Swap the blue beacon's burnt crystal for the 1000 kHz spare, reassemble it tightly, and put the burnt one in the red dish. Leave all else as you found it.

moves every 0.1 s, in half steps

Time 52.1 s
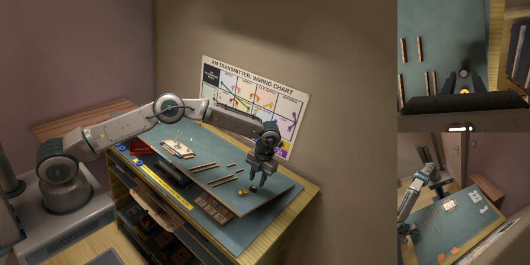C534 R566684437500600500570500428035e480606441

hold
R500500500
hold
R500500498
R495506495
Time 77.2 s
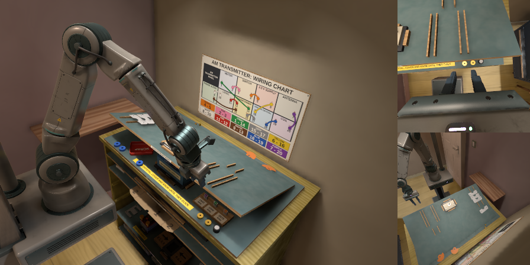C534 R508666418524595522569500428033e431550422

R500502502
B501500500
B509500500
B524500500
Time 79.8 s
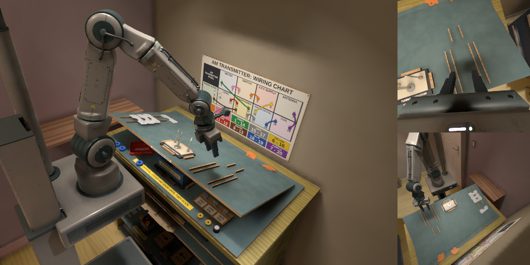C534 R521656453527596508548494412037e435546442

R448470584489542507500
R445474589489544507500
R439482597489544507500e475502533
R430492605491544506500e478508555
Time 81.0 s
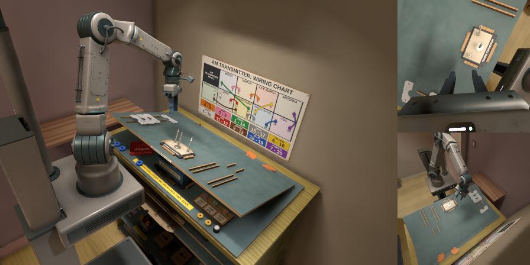C534 R480651514506597476470479407037e419555475

R426540614496538511500e483560594
R425558618496538511500e487572600
R426576620497538513500e492582596
R431586615499538513500
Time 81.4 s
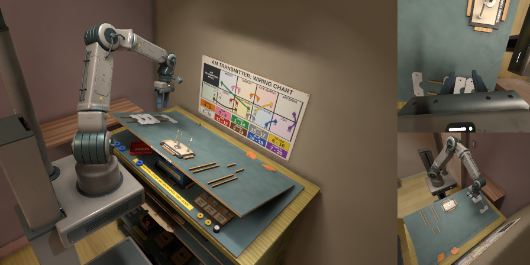C534 R463662541490596473446472420037e417569495

R438590605500536510500
R446590593500530510500
R458580574502524508500
R475568549503516505500
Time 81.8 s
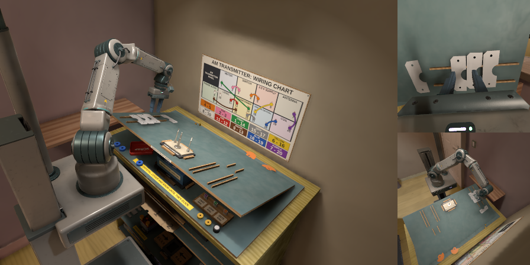C534 R451680560478594475432467434037e418586509

R486548526502510501500
R492534508
R496520499
hold
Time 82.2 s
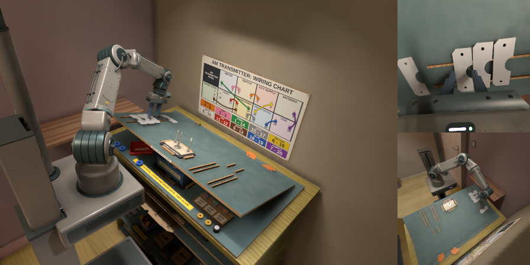C534 R449688563477594477430467437037e418591512

hold
hold
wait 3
R502498500
hold
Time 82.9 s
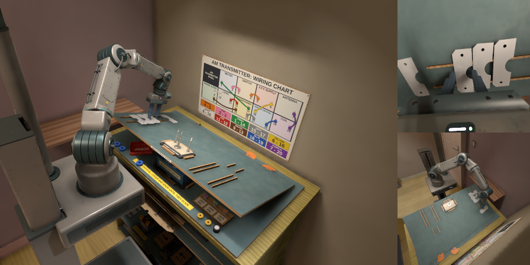C534 R449688563477595477430467437037e418591512

R502500500
hold
hold
R501506506
R505514511
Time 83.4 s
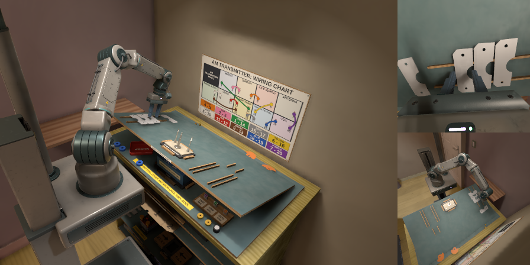C534 R449689564477595477430467437037e418591512

R502516510
R500512502
hold
hold
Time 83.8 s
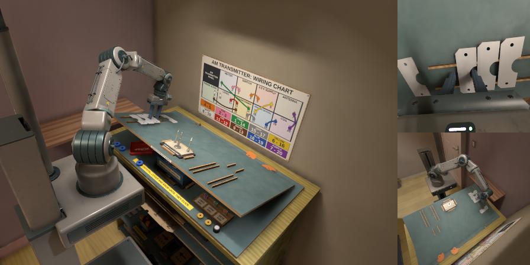C534 R449691564477595477430467437037e419593513

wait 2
R500500500
R500502500
R498504499
R498504499
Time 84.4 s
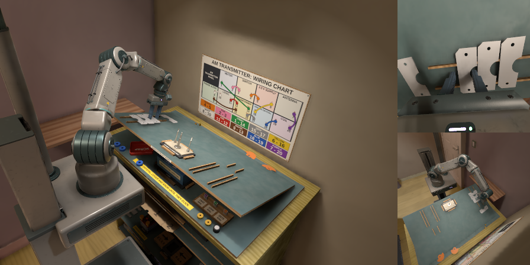C534 R449692564477595477430467437037e419594514

hold
hold
hold
R500500500500500502487
hold
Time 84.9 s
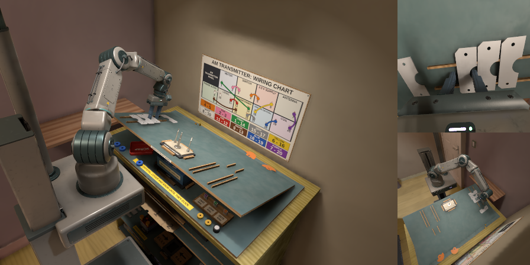C534 R449692564476594477430467437029e419594514

hold
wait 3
R504494501
R507484504
R510466508
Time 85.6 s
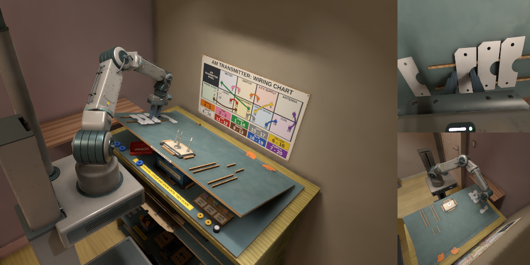C534 R450691565476594477430467437029e420593513

R506452509502496500500
R487448505503486497500
R461450501505472495500
R426454499509448494500
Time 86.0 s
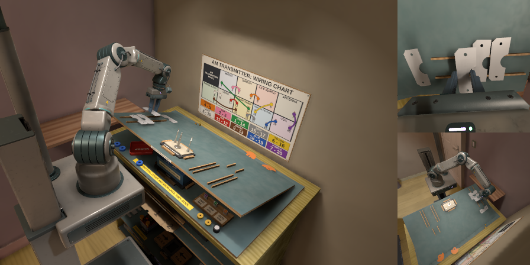C534 R447681566480595477436470430029e417588510

R397454498513426493500e419450460
R372456497517410492500
R355458497521400493500
R348462499522394499500
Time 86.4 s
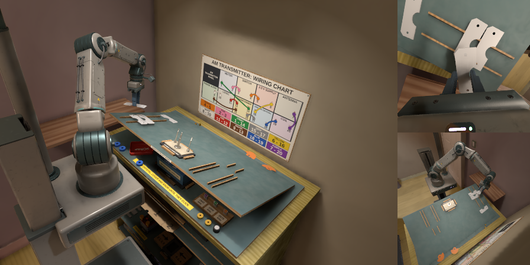C534 R423672566498598482487482403029e400577500

R348464499521394503500
R358468501520402506500
R375474501516416508500
R407482499512438507500
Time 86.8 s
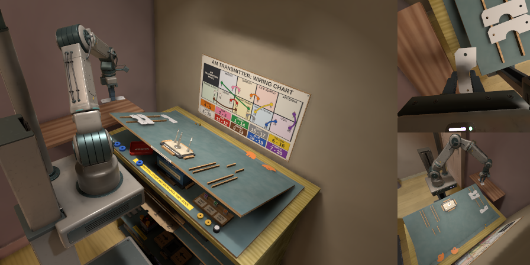C534 R393665566502600496554495416029e392568489

R440492500508458506500
R469520501503478503500
R488550501
R499592502
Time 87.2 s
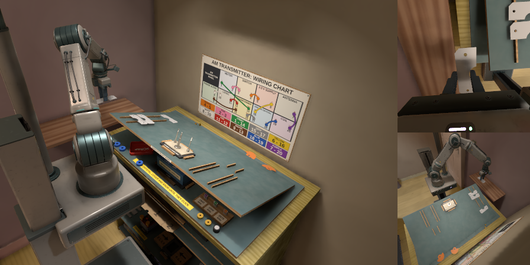C534 R385669567500600499570500428029e391569489

R500624502e480548544
R502650500
R500656500
R502644500
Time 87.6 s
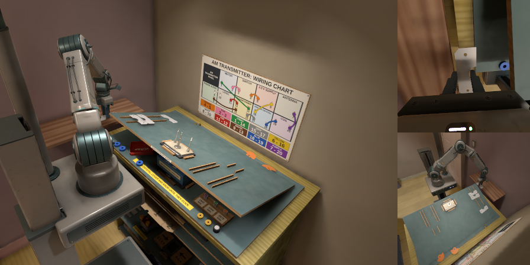C534 R385697567500600499570499428029e387581500

R500624500
R500596500
R500570500
R500536502
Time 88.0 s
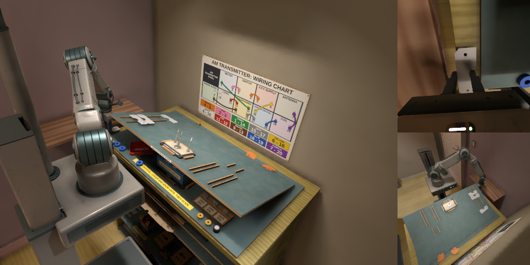C534 R385719567500600499570499428029e386594508

R500512500
hold
hold
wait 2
R500502500
